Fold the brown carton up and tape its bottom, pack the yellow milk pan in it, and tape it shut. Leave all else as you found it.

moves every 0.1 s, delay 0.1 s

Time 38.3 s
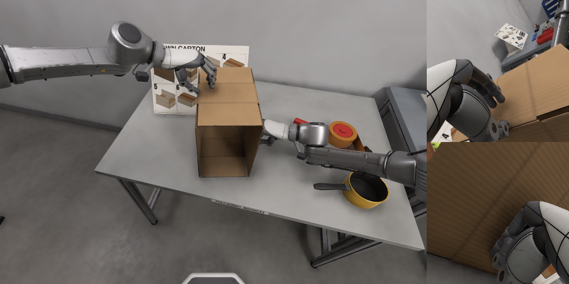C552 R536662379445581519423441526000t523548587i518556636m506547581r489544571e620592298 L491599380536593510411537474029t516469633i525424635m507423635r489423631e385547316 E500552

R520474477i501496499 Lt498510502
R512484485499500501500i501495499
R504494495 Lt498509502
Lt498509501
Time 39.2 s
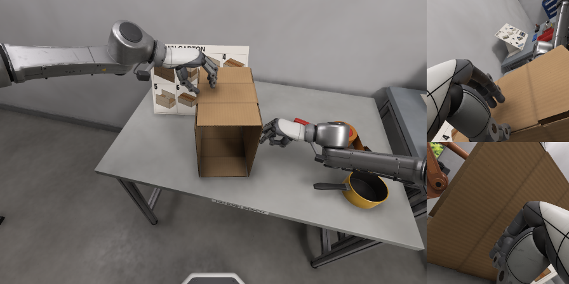C552 R544652370444581519424441527000t523548587i519552635m506547581r489544571e631585291 L492598380536593510411537474034t515474634i525424635m507423635r489423631e385547317 E500552

hold
Lt498510501
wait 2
R499494486507501496500
R499489473514502492500
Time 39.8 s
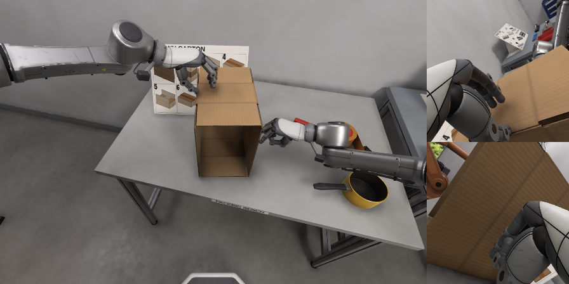C552 R544651370444581519424441527000t523548587i519552635m506547581r489544571e631585291 L492598380536593510411537474035t514475634i525424635m507423635r489423631e385547317 E500552

R501487467517502490500
R500487468517502490500 Lt498509502
R499488469517502490500
R499488469517501491500
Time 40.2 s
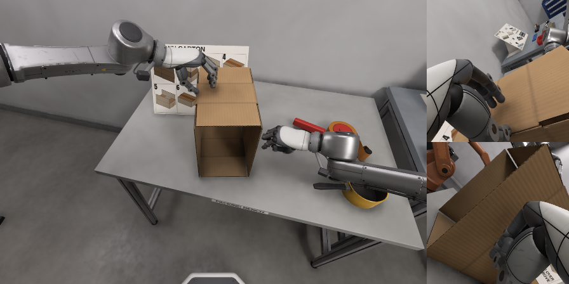C551 R545647359456581538417447517000t523548587i519552635m506547581r489544571e639586277 L491598380536593510411537475036t514476634i525424635m507423635r489423631e385547317 E500552

R500488469517501491500
R499488469517502490500
R498489470517502490500 Lt498509500
R497490472517502491500
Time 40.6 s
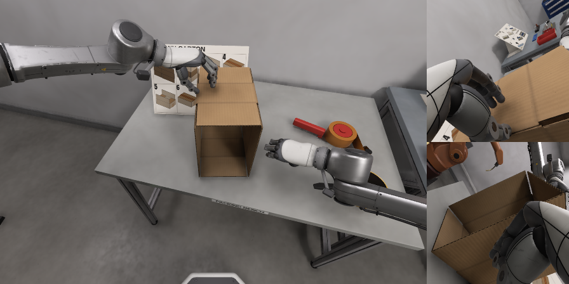C552 R546641347469575559410457507000t523548587i519552635m506547581r489544571e643590259 L491598380536593510411537475035t514475635i525424635m507423635r489423631e385547317 E500552

R494491476517502491500
R492492480517502490500
R489493484517502490500
R487494487517502490500
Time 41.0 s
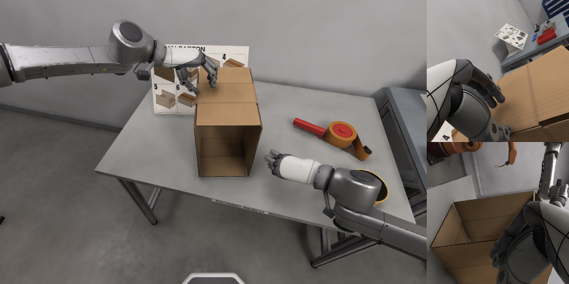C551 R545637339479563575405467501000t523548587i519552635m506547581r489544571e642598245 L491598380536593510411537475036t514475634i525424635m507423635r489423631e385547317 E500552

R484495489517502490500
R483496490517502491500
R483496491517502491500
R483496491517502490500
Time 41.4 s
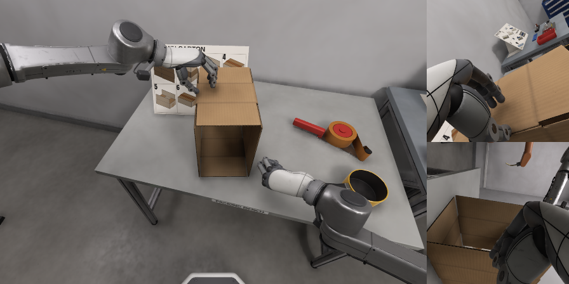C551 R539634334490542590401483497000t523548587i519552635m506547581r489544571e635609236 L491598380536593510411537474036t514475634i525424635m507423635r489423631e385547317 E500552

R483496492517502490500
R485496492515502491500
R490497495510501494500
Lt499508500
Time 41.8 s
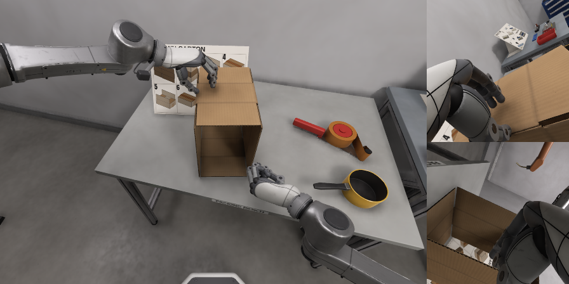C551 R533632331497523597400496498000t523548587i519552635m506547581r489544571e625620229 L491598380536593510411537474036t514475634i525424635m507423635r489423631e385547317 E500552

hold
hold
Lt499507501
hold
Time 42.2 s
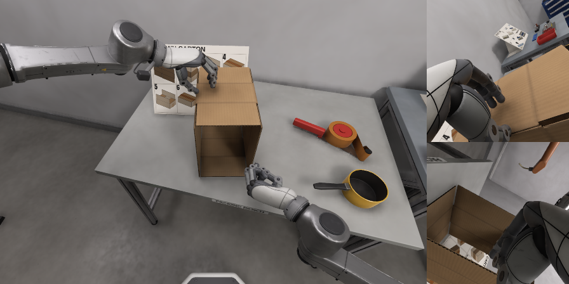C551 R532631330498517598400500498000t523548587i519552635m506547581r489544571e624621228 L491598380536593510411537474036t514476633i525424635m507423635r489423631e385547317 E500552

Rt500500502i500503501
Rt498498519i499518504m500501512r500499505 Lt499507502
Rt493481541i501534505m499510534r499501526
Rt489457543i505550500m499541550r498529554 Lt499507502
Rt489446526i505543496m500556541r498559553
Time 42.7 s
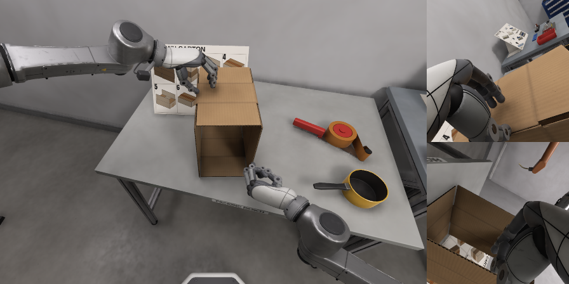C551 R532631330498517598400500498000t520545608i518570639m506548595r489542580e624621228 L492598380536593510411537474035t514475634i525424635m507423635r489423631e386547317 E500552

Rt493462507i505526495m501547519r500559531
Rt497482499m501526502r501538506
Rt499493498m501514499r501520499
Rr501511499
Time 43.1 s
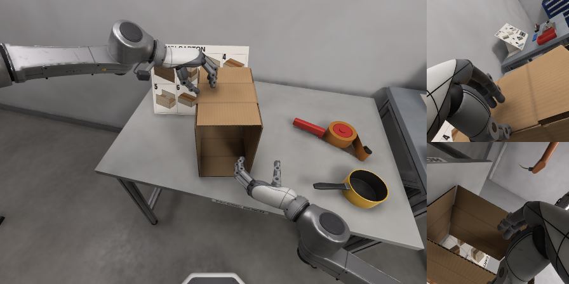C551 R532631330498517598400500498099t509493634i524612635m506605635r488602632e624621228 L492598380536593510411537474034t514474635i525424635m507423635r489423631e386547317 E500552

R500500501t500501500i500495501m500496500r500498499
R500501506t501505501i500492501m500494501r500496499 Lt499509500
R500502512t501509501i500491501m500494501r500495500
R500502515t502510500i500492500m500495500r500496500
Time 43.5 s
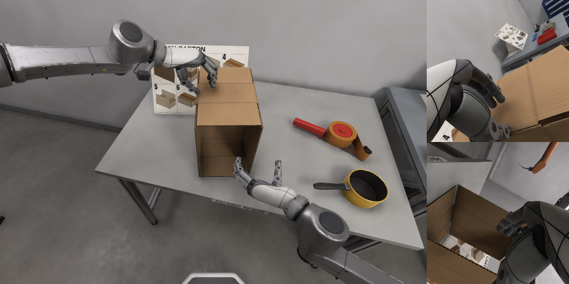C551 R532632332498517598400500498098t509492634i524607635m507607635r488607631e624622229 L491598380536593510411537474034t514474634i525424635m507423635r489423631e386547317 E500552

R500502515t502510500m500494500r500492500 L499504499
R499502515t502509500i500494500m500491500r500490500
R499502515t502510500i500493500m500490500r500489500
R500503518t502510500i500490500m500489500r500489500
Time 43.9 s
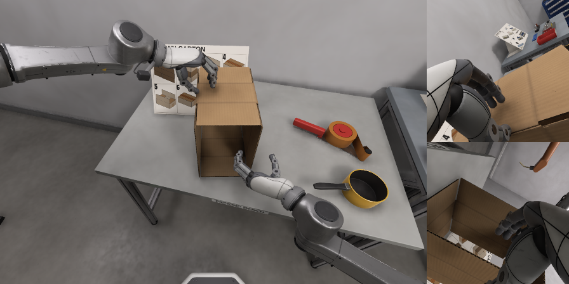C551 R532633338498517599400500498078t511505634i524599636m507600636r489599631e623623234 L492598380536593510411537474036t514475634i525424635m507423635r489423631e386547317 E500552

R500503521t502510500i500489500m500489500r500489500
R500503523t502510500i500489500m500489500r500490500
R500503520t501508500i500489500m500493500r500495500
R500501511t500510499i500494499m500496499r500495500
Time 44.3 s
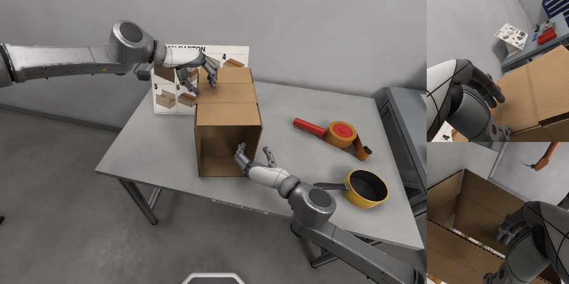C551 R532634347498517599400500498052t513517634i524586636m507586636r489586631e621624241 L492598380536593510411537474036t514475634i525424635m507423635r489423631e386547317 E500552

R500500503t500498500i500499500m500498500r500499500 Lt499507502
Rt500499500i500499500m500497500r500496500
Rt500501500i500497500m500495500r500495500
Ri500495500m500495500
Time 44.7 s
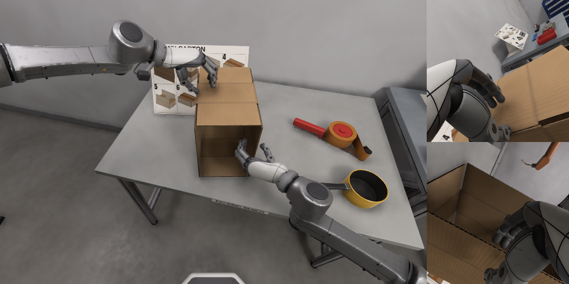C551 R532635350498517598400500498043t514521634i524580635m506581635r489582631e621624244 L492598380536593510411537474035t514475634i525424635m507423635r489423631e386547317 E500552

Rt501504500i500495500m500495500r500495500
Rt500503500i500496500m500495500r500495500
Rt500503501i500495500m500495500r500495500
Rt500503500i500495500m500495500r500495500 Lt499508500
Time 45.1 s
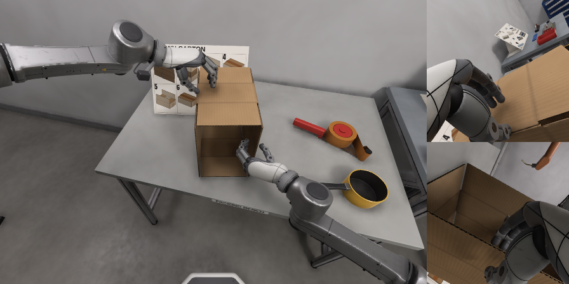C551 R532635350498517598400500498033t514525634i524574635m506574635r489575631e621624244 L492598380536593510411537474034t514474635i525424635m507423635r489423631e386547317 E500552

Rt501504500i500496500m500495500r500495500
Rt501505500i500495500m500495500r500495500
Ri500495500m500495500r500495500
Rt501504500i500495500m500495500r500495500
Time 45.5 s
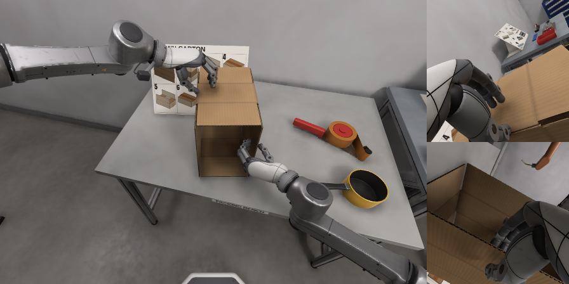C552 R532635350498517598400500498022t515530634i524569635m506568635r489568631e621624244 L492598380536593510411537474035t514475634i525424635m507423635r489423631e386547317 E500552

Rt501504500i500495500m500495500r500495500
Rt501504500i500495500m500495500r500495500
Rt501504500i500495500m500495500r500495500
Rt501504500i500495500m500494500r500495500
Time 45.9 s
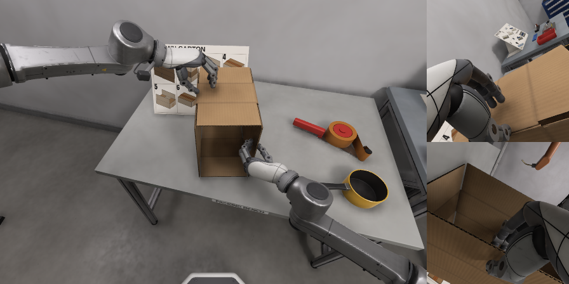C551 R532635350498517598400500498011t516535634i524562636m506562636r489562631e621624244 L492598380536593510411537474035t514475634i525424635m507423635r489423631e386547317 E500552

Rt501504500i500495500m500495500r500495500 Lt499507501
Rt501504501i500495500r500496500
Rt501504500m500499499
Rt501510497i499494498m500496498r500497500
